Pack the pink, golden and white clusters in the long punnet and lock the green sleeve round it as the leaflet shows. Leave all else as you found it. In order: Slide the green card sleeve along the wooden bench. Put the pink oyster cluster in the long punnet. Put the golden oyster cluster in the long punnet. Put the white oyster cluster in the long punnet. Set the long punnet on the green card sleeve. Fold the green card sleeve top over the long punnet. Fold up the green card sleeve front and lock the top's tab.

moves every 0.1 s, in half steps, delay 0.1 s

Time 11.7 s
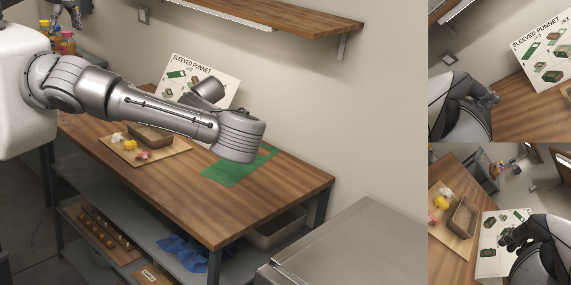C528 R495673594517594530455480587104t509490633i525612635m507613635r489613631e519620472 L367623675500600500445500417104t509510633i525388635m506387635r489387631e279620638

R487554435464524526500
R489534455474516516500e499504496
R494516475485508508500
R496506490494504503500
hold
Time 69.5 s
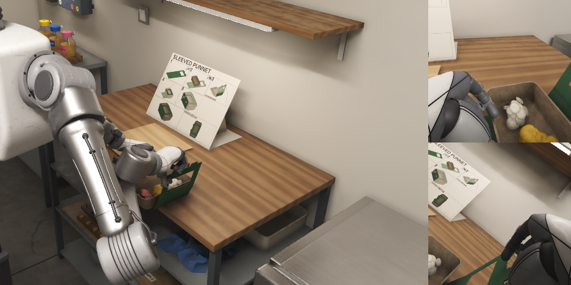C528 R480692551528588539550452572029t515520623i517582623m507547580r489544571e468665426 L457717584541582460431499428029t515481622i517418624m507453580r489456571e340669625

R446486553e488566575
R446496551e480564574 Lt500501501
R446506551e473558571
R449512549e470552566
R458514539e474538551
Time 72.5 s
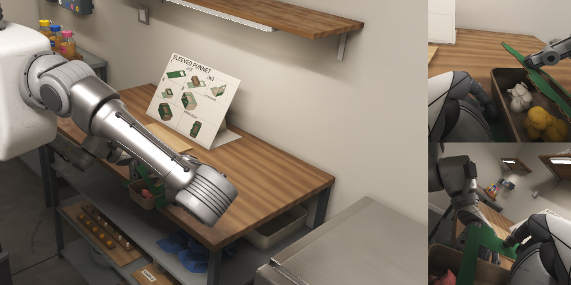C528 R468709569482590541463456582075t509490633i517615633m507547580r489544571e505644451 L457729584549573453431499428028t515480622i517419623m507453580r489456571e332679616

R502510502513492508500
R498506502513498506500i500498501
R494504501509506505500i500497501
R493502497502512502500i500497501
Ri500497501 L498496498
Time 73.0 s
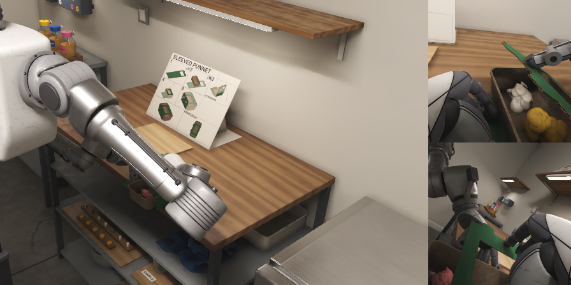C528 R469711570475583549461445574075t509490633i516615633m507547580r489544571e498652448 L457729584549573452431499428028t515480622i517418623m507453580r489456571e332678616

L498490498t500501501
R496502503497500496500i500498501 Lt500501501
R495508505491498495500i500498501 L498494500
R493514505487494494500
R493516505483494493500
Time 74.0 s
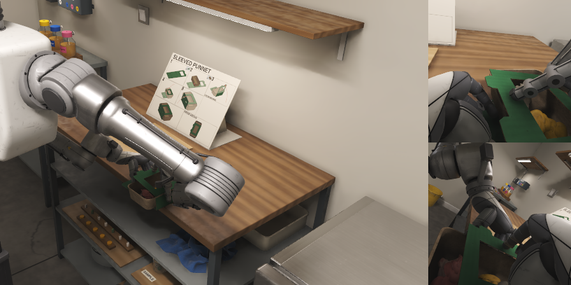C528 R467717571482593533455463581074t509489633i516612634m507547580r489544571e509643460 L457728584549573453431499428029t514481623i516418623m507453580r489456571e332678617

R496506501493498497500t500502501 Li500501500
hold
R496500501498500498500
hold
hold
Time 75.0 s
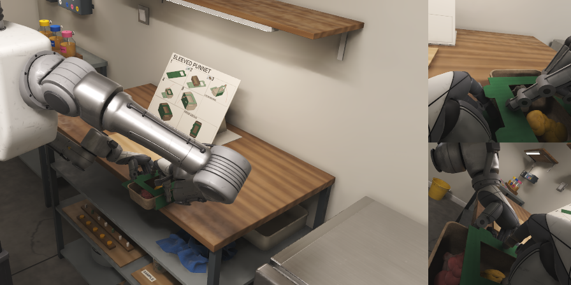C528 R467719571484595528453468582073t509490633i517612634m507547580r489544571e512639465 L457728584549573453431499428028t515480622i516419623m507453580r489456571e332678617

R496496501i500499500
R494498503i500497501
R492500503498500498500i500495502
R494500503t500503501i500495502
R494500503495500497500i500494502 Li500499500
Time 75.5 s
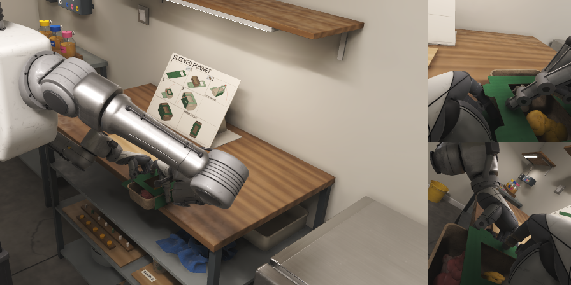C528 R466719571483594530454466582073t509489633i517610635m507547580r489544571e511641463 L457728584549573453431499428028t515480622i517419623m507453580r489456571e332678617

R496500501495498497500i500495501
R496500501
hold
hold
Rt501504501i501495501
L490496502
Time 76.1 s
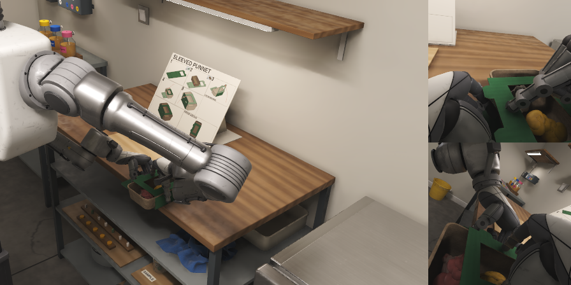C528 R466719571484595528453468582072t509489633i516608635m507547580r489544571e512639466 L457728584549573453431499428028t515480622i516418623m507453580r489456571e332678617

Rt501505501i501494501 L467490511504498499500i500500501
L450488516510494498500e456496505
Ri501493502 L445490509518486499500i500501500
Ri501492502 L451492500526480498500
L456494491530478497500
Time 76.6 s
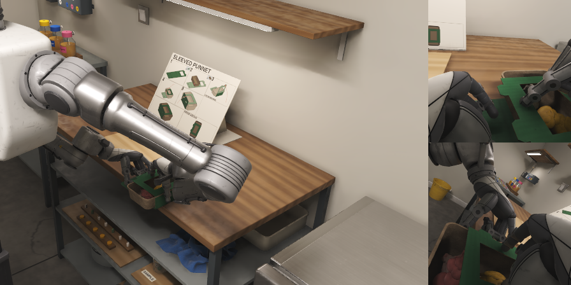C528 R466719572484595528453468582071t509490633i517607635m507547580r489544571e512640466 L449726587551576460435504425028t515480622i516418624m507453580r489456571e324678617

Ri500492502 L460494488532476497500
Rt501505501i500492502 L460496490532476499500e484532450
L460496490532478499500
Rt501505501 L462496490532478497500
Rt501504500 L462500490532478497500
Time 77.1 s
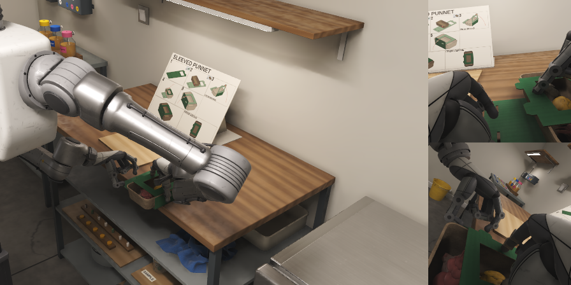C528 R466719571484595528453468582070t509490633i516606636m507547580r489544571e512640466 L438725586557582493451528417028t515480622i516419624m507453580r489456571e317687604

Ri500493501 L464508492530478499500
Ri500494501 L473518494524482498500
Rt500503501 L490532500514490498500e509510482
Rt500503501 L506536511
L518524521
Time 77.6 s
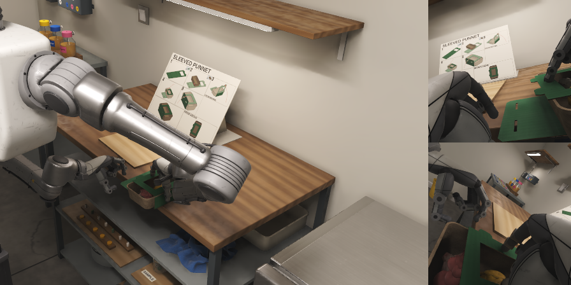C528 R466719571484595528453468582070t509491632i516607636m507547580r489544571e512640466 L432728586557579521465547419028t515480622i516419624m507453580r489456571e316692593

L525508528
Ri501494501 L527500528
L522496523
L512486512
Ri500493502 L503480504e508496509
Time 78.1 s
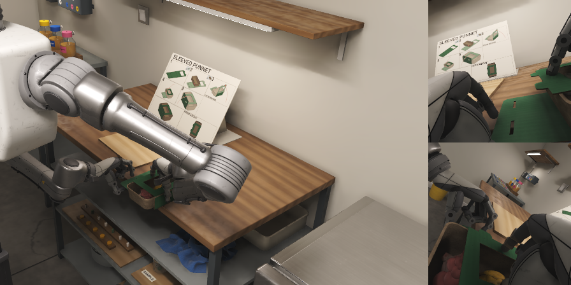C528 R466719572484595528453468582070t509491632i517606636m507547580r489544571e512640466 L438731592557579521465547419028t515480622i516419624m507453580r489456571e320692595

L496476501e504494510
Ri500492502 L498472498498500500500e503496508
L502466498496500503500
Ri500494501 L504464497490500504500
L507466495482502503500
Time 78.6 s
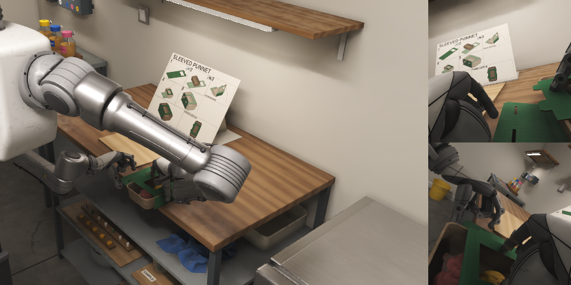C528 R466719572484595528453468582069t509491632i516606636m507547580r489544571e512640466 L439725593556580520465546418028t515481622i516419624m507453580r489456571e321691597

Ri500495501 L511470492474506500500
Ri501496501 L515476492468512501500e504486526
L517484491466516501500e504480538
L516492489466520503500
L516498487468524503500t500499500
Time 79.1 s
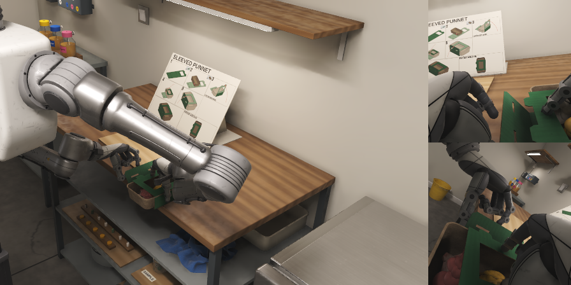C528 R466719572484595528453468582070t509491632i517606636m507547580r489544571e512640466 L442719590555583497457525413029t515481622i516419624m507453580r489456571e322689601

L515502490472528503500
Ri500496501 L515504490474530502500
L515506490478532504500e516458560
L515504490485528505500e521460553
Ri500497501 L509502492492516503500e517476530
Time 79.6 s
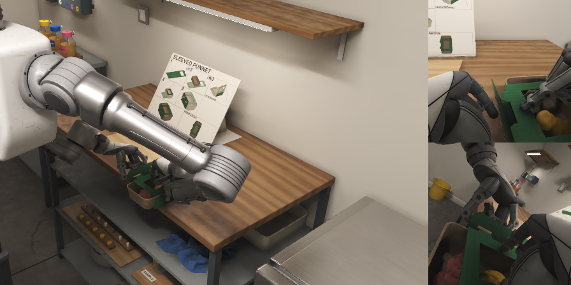C528 R466719572484595528453468582070t509491632i517607636m507547580r489544571e512640466 L447720585548580463436503423028t515480622i516419624m507453580r489456571e323681614

L505500491e511494508
Ri500497500 L501498492e508502501
Ri500498500 L501498494
R498500500i500499500
Ri500502499 Lt500501500
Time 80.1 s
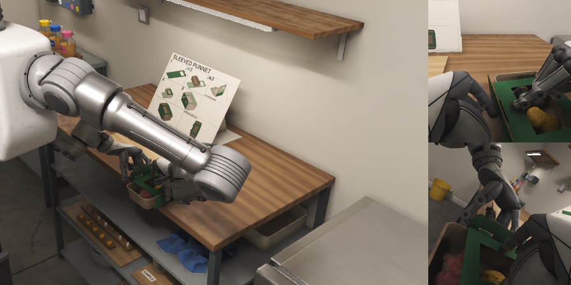C528 R466719571484595528453468582069t509491632i517605636m507547580r489544571e512640466 L449720583544579457431499428028t515480622i516418624m507453580r489456571e326678617

Ri500503499
Ri500504499
Ri499505498
Ri499505498
Ri499505498
Ri500506498
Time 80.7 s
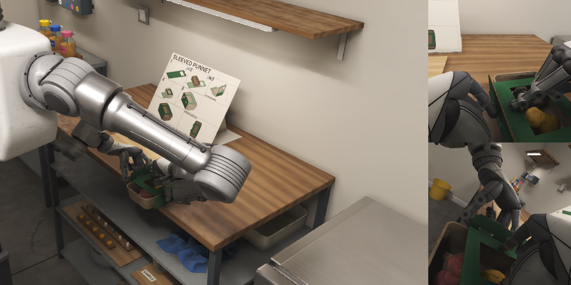C528 R466719571484595528453468582070t509492633i516608636m507547580r489544571e512640466 L449720583544579457431499428029t515481622i516418623m507453580r489456571e326678617

Ri500507498
hold
hold
Ri500499500
Ri500498501
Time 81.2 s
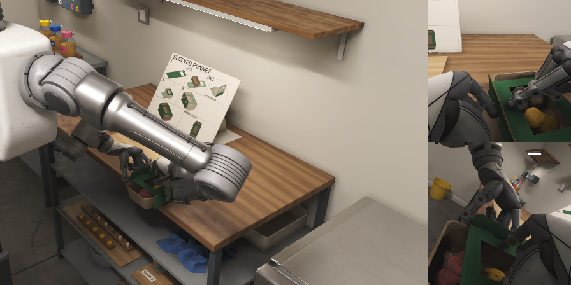C528 R466719572485595528453468582072t509492633i516615633m507547580r489544571e512639466 L449720583544579457431499428029t515481622i516418623m507453580r489456571e326678617

Ri500498501
Ri500498501
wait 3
Ri500499500
hold
hold
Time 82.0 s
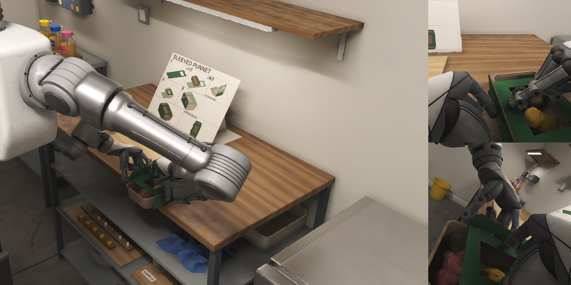C528 R466719572485595528453468582071t509492633i516612634m507547580r489544571e512639466 L449720583544579457431499428029t515481622i516418623m507453580r489456571e326678617

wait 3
Li500499500
hold
hold
R494496501496500499500
R494492503491500495500
R495488505485500492500
R493488505482498489500i500501500 L500498498t500499500i500501500
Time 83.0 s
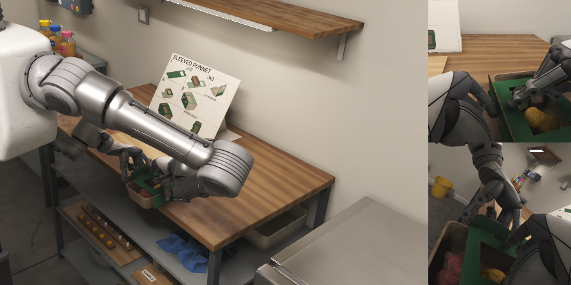C528 R466719572486596525452471583071t509492633i516612634m507547580r489544571e514636469 L449720583544579457431499428029t515481622i516418623m507453580r489456571e326678617

R493488505482498489500
R494488503484500490500 L501498496
R498492500489500494500 L503498493
L503498491
L503496491
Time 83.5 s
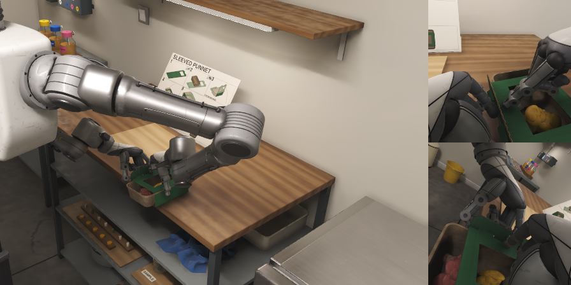C528 R466717572494599512450486586072t509491633i516613634m507547580r489544571e521621485 L449720583544579457431499428029t515481622i516418623m507453580r489456571e327679617

Ri501499500 L505496491
L505498491
L505498491
hold
L503498491t500499500
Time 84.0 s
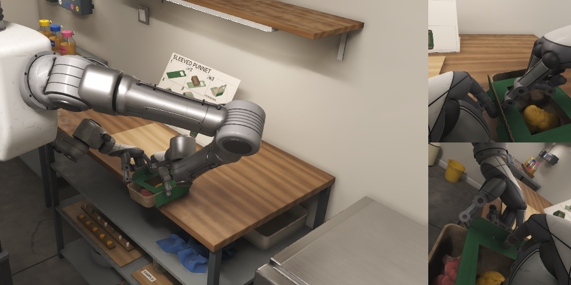C528 R466717572494599512450487586073t509490632i516612634m507547580r489544571e521621486 L450720582544579458431499428029t515481622i516418623m507453580r489456571e328679616

hold
Ri501499500 L503498493
Ri501498501
Ri501496501
Ri500495502 Lt500498500i500501500
Ri500494502
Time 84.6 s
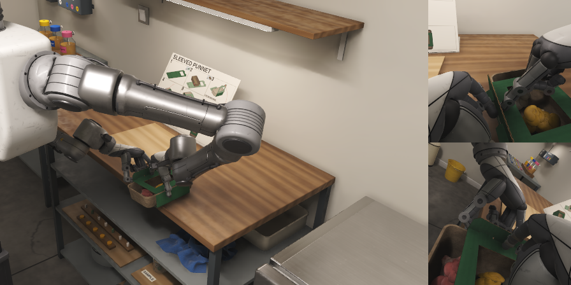C528 R466717572494599512450487586074t509489632i517610634m507547580r489544571e521621485 L451720582544579458431499428029t515481622i516418623m507453580r489456571e328679616

Ri500493502
R497500505 L504498497
R501500508i501493501 L509498503
R510500515 L514496512
R520500521 L522496521i500501501
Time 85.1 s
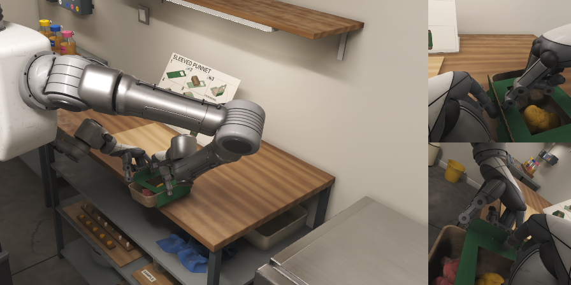C528 R467716573494599512450487586074t509488632i517608635m507547580r489544571e521620486 L452720582544579457431499428028t515480622i516419623m507453580r489456571e329679616

R527500530i500493502 L529498530e527482518
R534500537i500491502 L536498537e534480521
R535500541i500490502 L536498537t500501500e533480519
R532500537i500490502 L534498533i500499500
R525500530 L527496526
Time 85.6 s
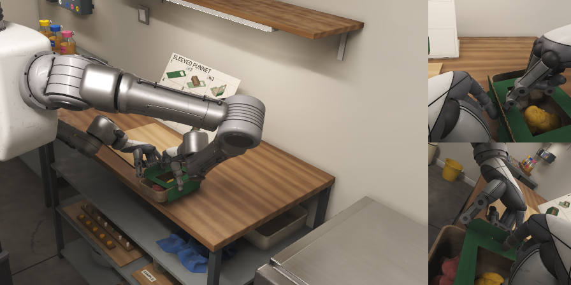C528 R476716581494599512450487585072t509488632i517607635m507547580r489544571e521619490 L460720591544579457431499428027t515479622i517420624m507453580r489456571e335676620

R518500521 L519496519i500498500
R510500513 L510496513
R503498506 L502496510
R500492500 L490494512
R501482496 L479488518
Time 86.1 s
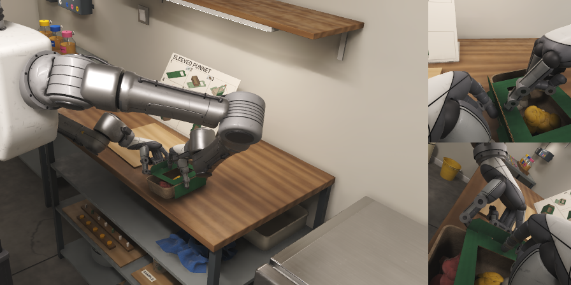C528 R480716585494599512450487585070t509490632i517605636m507547580r489544571e521618494 L464720595544579457431499428028t515480622i516418624m507453580r489456571e339673621

R501480494 L477486518
Rt500501500i500505499
R498496498t500497500i500512498
Rt499496500i499512497
Ri500507498
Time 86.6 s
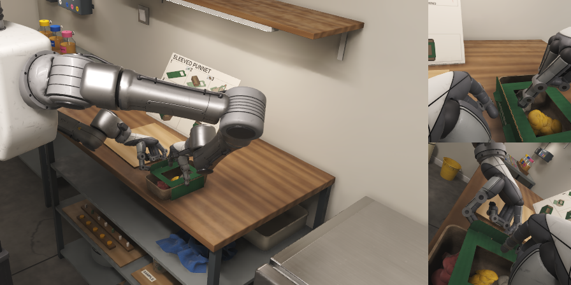C528 R480713584494599511450487586067t509493633i517605636m507547580r489544571e522615493 L461718598544579457431499428028t515480622i517418624m507453580r489456571e335672624

R498494498 L496496501t500502500i500499500
R504478489i500504499 L490476504t499505504i500495504e499484516
R512456476 L483452507t498508507i500492507e493470530
R513440457500506500500 L468432503502500502500t498510510i500491510e484462537
R507432440500512500500 L453424497505500503500t498509508i500492508e474460537
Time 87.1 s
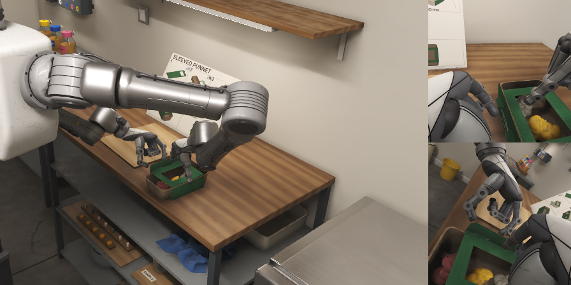C528 R482707581494599512450487586073t509490633i516611635m507547580r489544571e522611490 L459712599544579457431499428038t513486628i516411629m507453580r489456571e334669626

R492438424500522500500 L431432485509500505500t498510504i500490504e463464532
R476450413500530500500 L415446475513500508500t498509501i500490501e457470523
R469458406500536500500e478476400 L406456469516500510500t498511500i500489500e458478517
R469460408502536500500e472474405 L408458468516500512500t498511500i500489499e462480514
R471466424502530500500 L423464474514500510500t498509500i500492499e471484511
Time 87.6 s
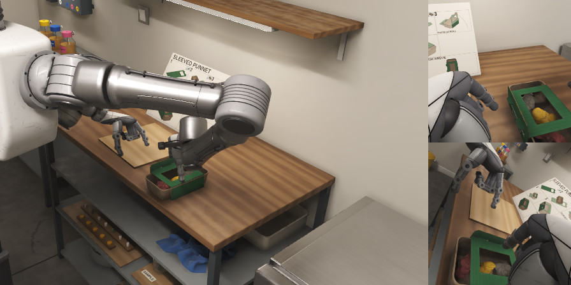C528 R480694562497599513470487594073t509490633i516612634m507547580r489544571e519599467 L442698595540585465431503427059t510500634i516396635m507453580r489456571e324661633

R479474443500522502500 L440472481511500506500t499506499e481486507
R487486468500512502500 L466486489507500505500e491492506
R494496489500504500500 L486496498
hold
hold
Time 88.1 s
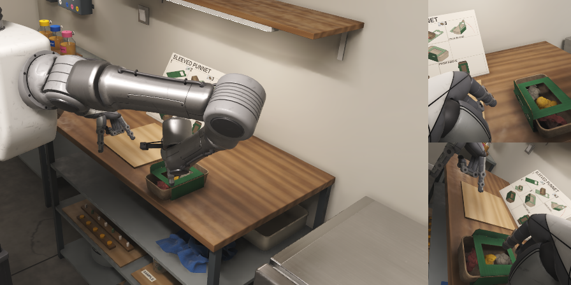C528 R476689550499599515486485598073t509490633i516612634m507547580r489544571e515595454 L429692591536589473432505427074t509510633i516388634m507453580r489456571e319659634

hold
hold
hold
hold
R498498500
hold
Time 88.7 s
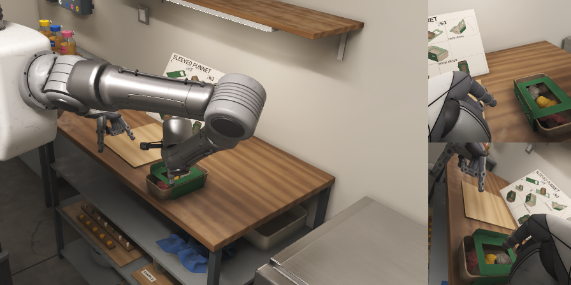C528 R476689550499599514486486598073t509490633i516612634m507547580r489544571e515595455 L429693591535589472431505427074t509510633i516388634m507453580r489456571e319659634

hold
hold
hold
hold
hold
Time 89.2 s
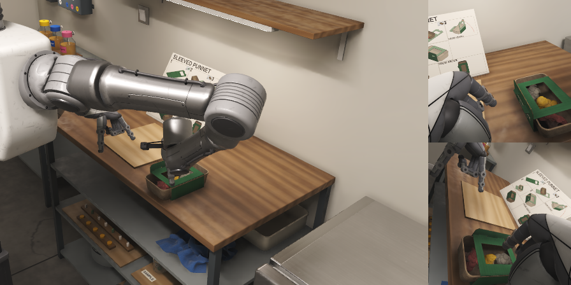C528 R476689550499599514486486598073t509490633i516612634m507547580r489544571e515595455 L429693591535589472431505427074t509510633i516388634m507453580r489456571e319659634

hold
hold
hold
hold
hold
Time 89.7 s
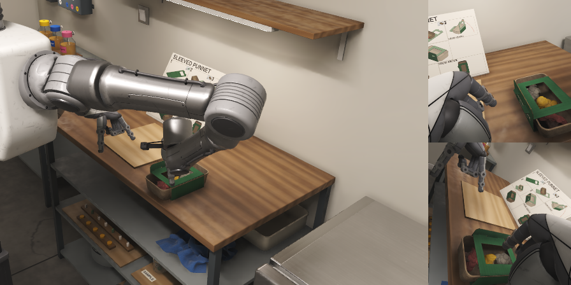C528 R476689550499599514486486598073t509490633i516612634m507547580r489544571e515595455 L429693591535589472431505427074t509510633i516388634m507453580r489456571e319659634

done
